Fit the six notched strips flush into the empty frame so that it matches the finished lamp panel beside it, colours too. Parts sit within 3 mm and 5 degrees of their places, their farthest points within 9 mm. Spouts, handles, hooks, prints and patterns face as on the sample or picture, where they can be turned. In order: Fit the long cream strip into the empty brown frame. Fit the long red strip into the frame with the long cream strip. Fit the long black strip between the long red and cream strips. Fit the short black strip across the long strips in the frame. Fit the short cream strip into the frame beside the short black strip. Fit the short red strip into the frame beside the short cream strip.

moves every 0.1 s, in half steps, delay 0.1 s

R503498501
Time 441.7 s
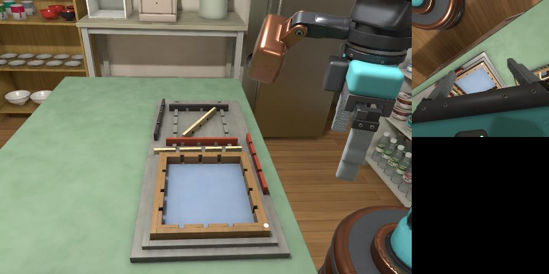C533 R549556337500600500470500404110

E509500
E532500
E566500
E600500
E626500
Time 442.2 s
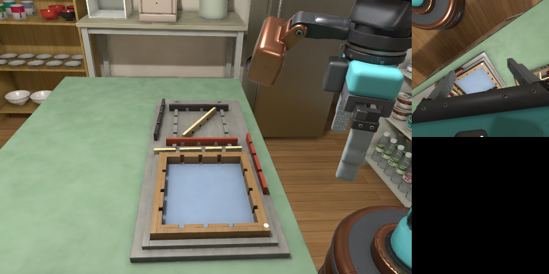C533 R549557337500600500470500404110

E638500
E636500
E619500
E589500
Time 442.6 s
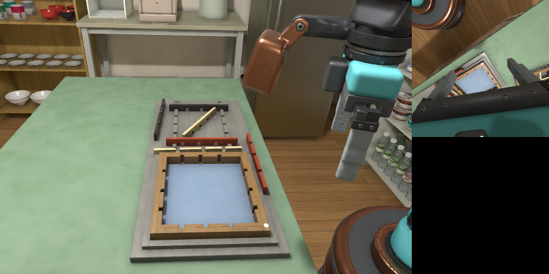C533 R549557337500600500471500404110

hold
hold
hold
hold
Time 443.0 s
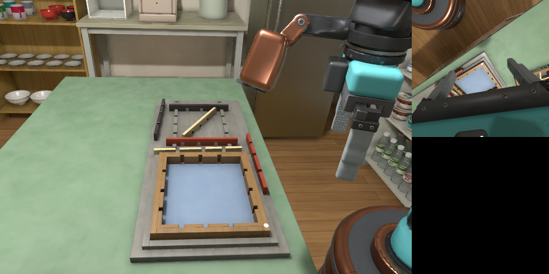C533 R549557337500600500471500404110

hold
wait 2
R498500507500500500460
R493504517500498500460
R476518539500494500460
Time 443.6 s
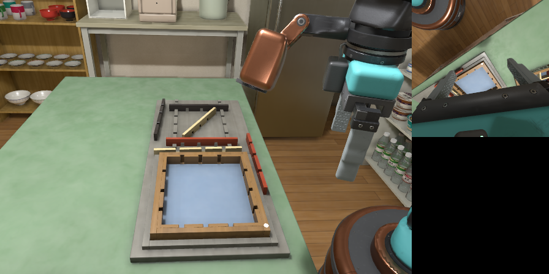C533 R549557337500600500470500404102

R459532563500490500460
R438548592500486500460
R422558614500482500474
R414566628501480502500
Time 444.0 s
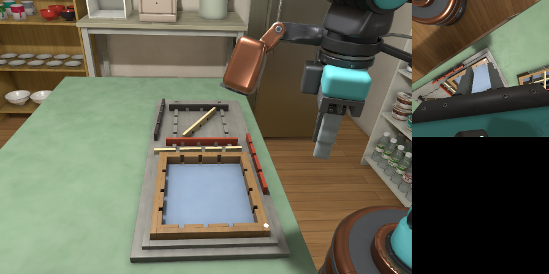C533 R543561345501600500475500403024

R411568634500478502500
R410570637500478502500
R408570638500478502500
R409570638500478502500
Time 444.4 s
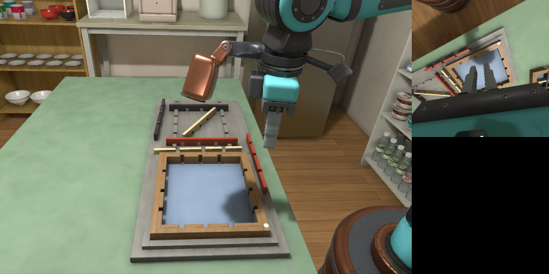C533 R528572365500600500486500401016

R407570637500478502500
R409570638500478502500
R411570635502480502500
R419562622502482502500
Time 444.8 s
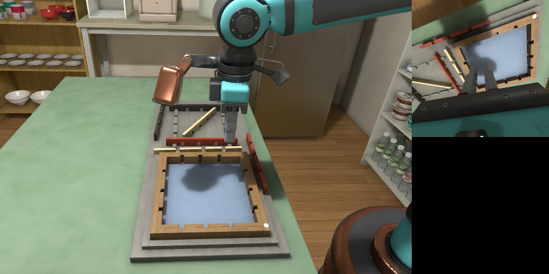C533 R513584387500600499498499400016

R431552601502484500500
R452536572502488500500
R472520545
R488508523500496502500
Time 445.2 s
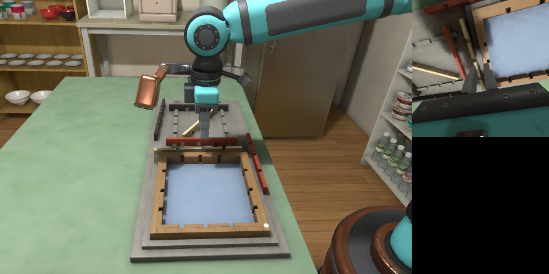C533 R502593404500600499507499400016

R497502510500498502500
hold
hold
hold
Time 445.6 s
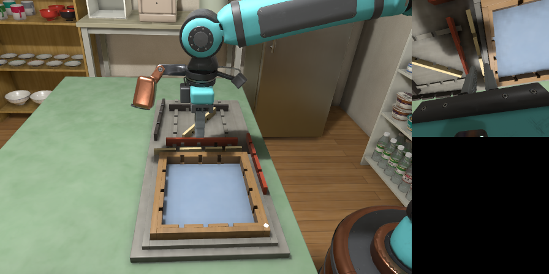C533 R500594407500600500509500400016

hold
hold
R502496500
R502494500
R504494500
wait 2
